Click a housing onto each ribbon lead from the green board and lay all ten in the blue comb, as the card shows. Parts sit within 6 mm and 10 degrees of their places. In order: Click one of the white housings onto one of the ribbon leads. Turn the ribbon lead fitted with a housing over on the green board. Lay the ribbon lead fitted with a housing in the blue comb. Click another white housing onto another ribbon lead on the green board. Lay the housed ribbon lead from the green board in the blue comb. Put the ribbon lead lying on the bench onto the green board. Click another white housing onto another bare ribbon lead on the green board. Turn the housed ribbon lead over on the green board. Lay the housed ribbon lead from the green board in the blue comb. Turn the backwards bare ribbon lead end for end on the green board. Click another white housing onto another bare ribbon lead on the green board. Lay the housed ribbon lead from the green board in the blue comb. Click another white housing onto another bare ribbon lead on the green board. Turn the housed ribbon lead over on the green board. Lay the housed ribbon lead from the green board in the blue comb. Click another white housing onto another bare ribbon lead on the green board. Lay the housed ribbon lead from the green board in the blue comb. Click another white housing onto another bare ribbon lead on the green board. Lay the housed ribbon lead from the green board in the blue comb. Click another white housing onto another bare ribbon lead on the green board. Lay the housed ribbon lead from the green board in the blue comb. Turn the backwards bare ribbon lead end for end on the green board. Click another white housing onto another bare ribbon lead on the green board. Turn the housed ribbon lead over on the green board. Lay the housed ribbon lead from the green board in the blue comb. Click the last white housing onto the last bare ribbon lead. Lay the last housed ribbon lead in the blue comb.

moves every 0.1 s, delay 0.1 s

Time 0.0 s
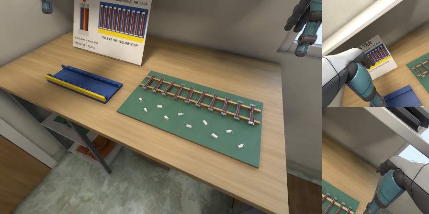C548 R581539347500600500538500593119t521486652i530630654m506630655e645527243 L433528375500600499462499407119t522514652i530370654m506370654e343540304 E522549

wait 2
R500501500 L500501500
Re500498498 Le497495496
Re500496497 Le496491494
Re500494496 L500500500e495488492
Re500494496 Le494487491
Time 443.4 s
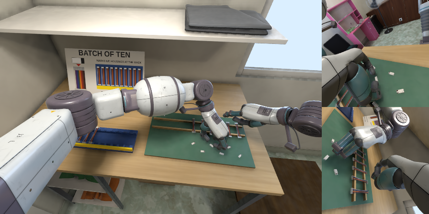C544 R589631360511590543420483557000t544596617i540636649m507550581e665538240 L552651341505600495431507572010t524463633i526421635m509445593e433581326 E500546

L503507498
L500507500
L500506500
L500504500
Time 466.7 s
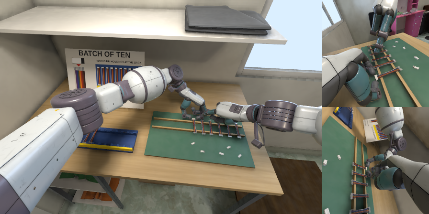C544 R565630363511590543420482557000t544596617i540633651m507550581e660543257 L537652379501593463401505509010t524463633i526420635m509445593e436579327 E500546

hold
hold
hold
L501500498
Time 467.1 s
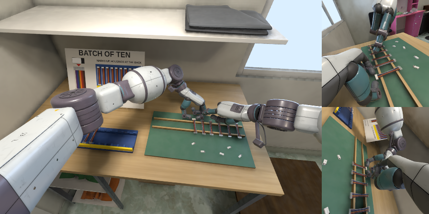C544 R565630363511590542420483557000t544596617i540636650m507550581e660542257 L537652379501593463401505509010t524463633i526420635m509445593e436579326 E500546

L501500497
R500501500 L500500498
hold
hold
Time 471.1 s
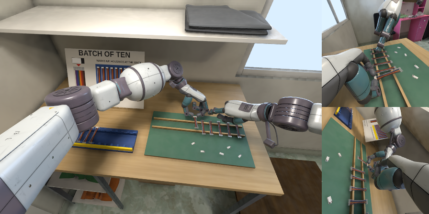C544 R570627360511590542420483557000t544596617i540636650m507550581e663540250 L537643377503591458400504502002t524458633i527426635m509445580e432576327 E500546

L500484500
hold
hold
hold
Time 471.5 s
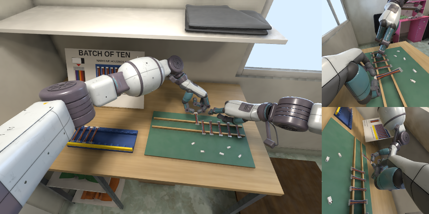C544 R570627360511590542420483557000t544596617i540636650m507550581e663540250 L537639377503591458400504502002t524458633i527426635m509445580e431574328 E500546

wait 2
Rt501498502i499500500
Rt499481518i494499501m500501502
Rt491443538i489496503m501502506
Rt485411534i488494503m501501507
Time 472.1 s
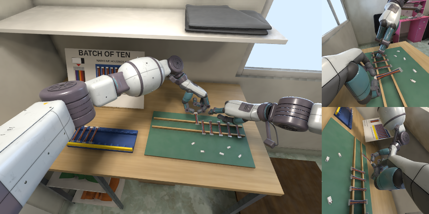C544 R570627361511590542420483557000t544586628i537636650m507550582e663540250 L537639377503591458400504502002t524458633i527426635m509445580e431574328 E500546

Rt483415516i488494502m501503509
Rt485445499i492496501
Rt490473494m500503505
Rt495489497
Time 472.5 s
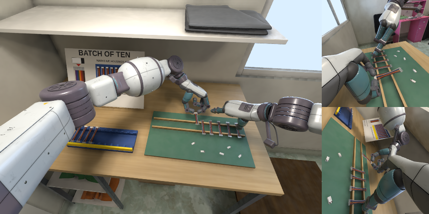C544 R570627361511590542420483557078t524493654i522630653m509553591e663540250 L537639377503591458400504502002t524458633i527426635m509445580e431574328 E500546

hold
Rt500505501i500497501 L500496499
Rt500511501i500494501 L499490497
Rt500513501i500491501 L498482492501500494500
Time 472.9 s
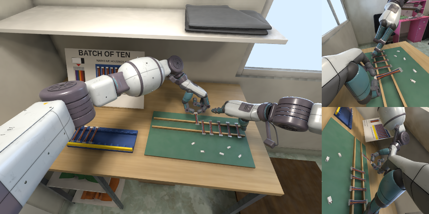C544 R570627360511590542420483557081t522489653i522627654m508555593e663540250 L537638377503591458400504502002t524458633i527426635m509445580e430573328 E500546

Rt500511500i500491500 L495477486502500484500
Ri499493499 L492475481502499476500e453525482
L490473479502499473500e453531477
Rt500501498i500495499 L491473478502499472500e459537473
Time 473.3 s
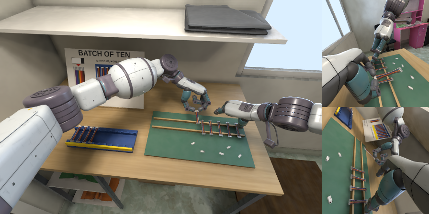C544 R570627361511590542420483557060t522503654i522613655m508555593e663540250 L536629372524589461404527501002t524458634i527426635m509445579e413581322 E500546

Rt500504500i500493500 L492475476501500471500e467543469
R500498498500499501500t500508500i500490500 L493476476501500471500e474544467
R497494496501498504500t500510500i500489500 L493477477502500472500e481543466
R492488492501496508500t500511500i500489500 L494481479501500476500
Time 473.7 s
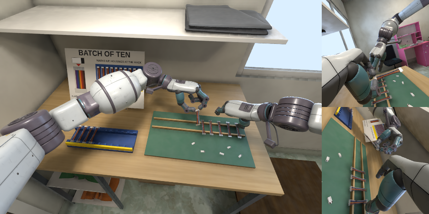C544 R570626360510590542419482556050t522508653i521604655m508555593e663540248 L535617362556575465421561503002t524458634i527426635m509445579e401597310 E500546

R487481488501493512500t499511500i500490500 L496487485500500483500
R487480488501493513500t499510500i500494500 L498493491500500490500
R490485491501495511500t500510500i501494500 L500498497500500495500
R492491494500496508500t501500500
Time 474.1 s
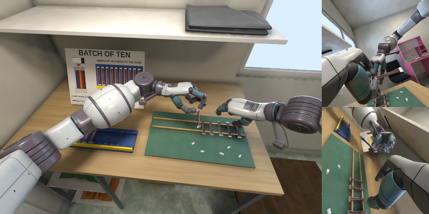C544 R565619356492589544419468549032t521521653i522593655m508555593e665538243 L534612357571562466435576504002t524458634i527426635m509445579e400605303 E500546

R493493495500497506500t501511498i502484497m500500497e500490500
R494492495500497506500t500501500i500498500m500500499e500488500
R493492494500497506500t499503500m500500501e500490500
R494493495500497505500t500506500i500497500m500499500
